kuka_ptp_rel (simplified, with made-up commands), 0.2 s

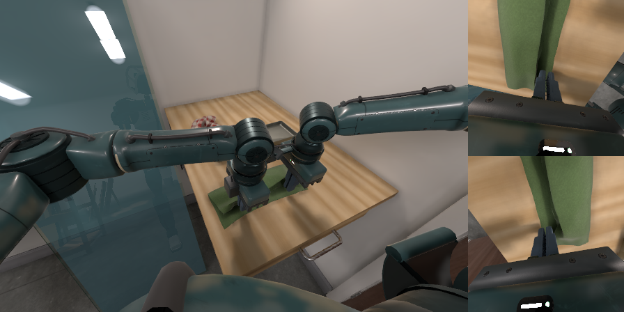R joints 114 63 -123 127 87 -72 -37, 374 -256 859, 9 0 -100, 99 15 9, 3. L joints 86 -5 -91 93 81 -91 16, 353 -116 858, 8 1 -100, -99 -14 -8, 4. Torso joints 316. Base. Head -16 42. Camera 110 -23 1251, 72 -20 -67, -27 -96 0

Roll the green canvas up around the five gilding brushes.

R: PTP_REL {A1 -0.77, A2 -0.17, A3 -0.27, A4 -0.26, A5 -0.76, A6 0.65, A7 0.12}
R: GRIP(6.5)
L: PTP_REL {A1 -0.50, A2 -0.06, A3 -0.48, A4 -0.33, A5 -0.51, A6 0.45, A7 -0.19}
L: GRIP(7.1)
